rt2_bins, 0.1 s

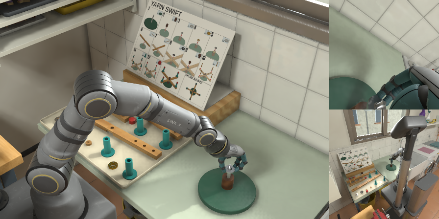R 489 -250 107, 2 3 -100, 88 -48 1, 24, tips 12 20 104, 18 56 106, 4 55 105. Base. Camera -265 -717 991, 57 56 -61, 70 -72 0

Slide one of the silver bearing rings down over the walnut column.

0 128 128 123 128 128 128 226 128 128 128 128 128 128 128 128 128 128 128 128
